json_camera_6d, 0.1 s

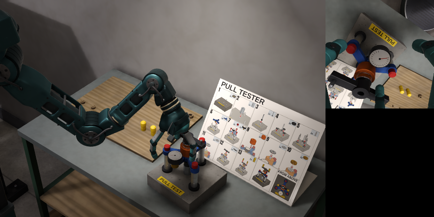R 38 128 1554, 2 79 61, -79 -36 49, 115, tips 0 -67 152, 58 33 153, -56 32 153. Base. Camera 1271, -1 -79 -61
{"arm": {"position": [0.038, 0.128, 1.554], "rotation": [-0.613, 0.488, -0.621, -0.790, -0.363, 0.494], "gripper": 0.115, "thumb": [0.000, -0.067, 0.152], "index": [0.058, 0.033, 0.153], "middle": [-0.056, 0.032, 0.153]}, "base": [0.000, 0.000, 0.000]}

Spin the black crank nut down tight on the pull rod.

{"arm": {"position": [0.060, 0.113, 1.574], "rotation": [-0.612, 0.486, -0.624, -0.791, -0.365, 0.491], "gripper": 0.117, "thumb": [0.000, -0.067, 0.152], "index": [0.058, 0.034, 0.153], "middle": [-0.057, 0.033, 0.153]}, "base": [0.000, 0.000, 0.000]}
